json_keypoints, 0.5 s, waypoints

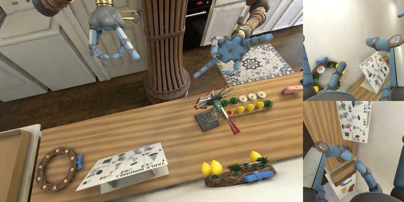R 605 -398 1351, 62 -19 -76, 46 -70 54, 17, tips 0 -19 163, 146 0 158, 0 18 163, -146 0 157. L 719 24 1322, 66 -71 24, -70 -47 54, 76, tips 0 54 179, 146 0 158, 0 -42 179, -146 0 158. Base. Camera 1043 -287 1754, -47 2 -88, 20 97 -9
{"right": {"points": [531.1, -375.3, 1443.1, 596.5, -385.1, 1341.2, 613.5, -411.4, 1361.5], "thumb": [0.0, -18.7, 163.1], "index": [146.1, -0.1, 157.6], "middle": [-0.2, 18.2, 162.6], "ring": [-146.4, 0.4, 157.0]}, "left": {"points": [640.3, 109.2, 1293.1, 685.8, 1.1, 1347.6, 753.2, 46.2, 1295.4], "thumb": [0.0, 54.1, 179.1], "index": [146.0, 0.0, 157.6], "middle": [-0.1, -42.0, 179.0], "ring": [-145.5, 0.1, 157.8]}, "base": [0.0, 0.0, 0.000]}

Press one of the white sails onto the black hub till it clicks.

{"right": {"points": [531.3, -378.6, 1442.6, 596.3, -387.9, 1340.3, 614.1, -415.4, 1361.6], "index": [146.1, -0.1, 157.7], "middle": [-0.2, 17.8, 162.0]}, "left": {"points": [660.4, 122.5, 1281.2, 696.0, 4.4, 1290.5, 741.0, 30.8, 1261.5], "thumb": [0.0, 30.8, 179.1], "index": [144.9, 0.0, 158.2], "middle": [-0.1, -29.0, 179.1], "ring": [-145.4, 0.1, 158.1]}, "base": [0.2, -0.9, 0.000]}
